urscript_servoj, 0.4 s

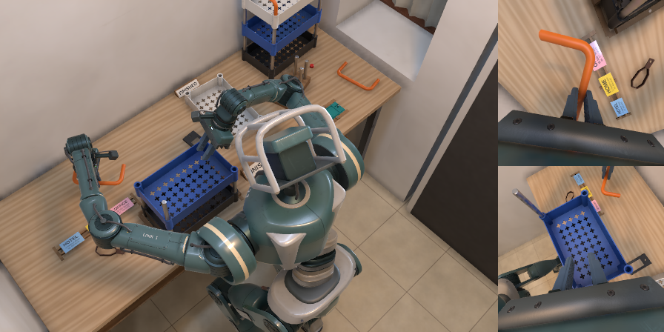R joints 84 19 -55 117 88 -95 21, 354 36 1018, 14 48 -87, 96 -26 1, 27. L joints 91 38 -92 60 92 -90 -111, 591 310 852, -1 -1 -100, -73 68 0, 13. Torso joints 281. Base. Camera -396 547 2317, 40 -37 -84, -67 -74 1
servoj([1.4660, 0.3342, -0.9551, 2.0504, 1.5431, -1.6508, 0.3619]) # right
rq_move(192) # right
servoj([1.5927, 0.6653, -1.5977, 1.0464, 1.6033, -1.5699, -1.9422]) # left
rq_move(226) # left
set_torso([0.281])
set_base([0.000, 0.000, 0.0000])

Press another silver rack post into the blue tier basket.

servoj([1.3478, 0.6422, -0.8528, 2.1603, 1.5865, -1.6582, 0.2690]) # right
rq_move(255) # left
set_base([0.000, 0.000, 0.0002])
